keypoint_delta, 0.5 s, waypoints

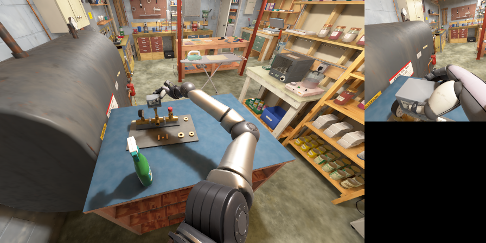R -147 368 571, -82 54 -17, -21 -1 98, 41, tips 13 12 104, 18 66 105, 4 67 105, -10 67 103. Base. Head -57 43. Camera 578, 0 68 73, 100 0 0

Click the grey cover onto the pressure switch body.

R500521497496501516504503488t504542483i499474493m500486496r500494499 B500500500 E501500
